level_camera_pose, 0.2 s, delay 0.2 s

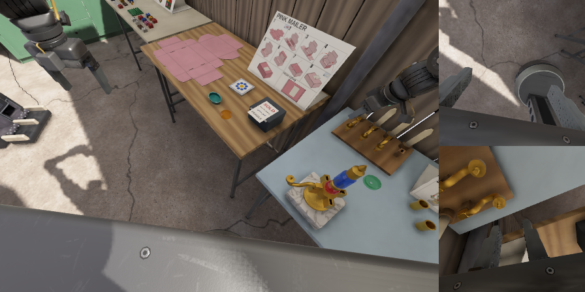R 518 495 464, -11 96 27, -91 1 -40, 31. L -367 320 403, 0 100 0, 99 0 -12, 110. Base. Camera 635, 0 84 54, 100 0 0
R629624366489596527409501460031 L408580351500600500599500488110 B500500500

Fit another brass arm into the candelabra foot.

R638626371517593532411501545031
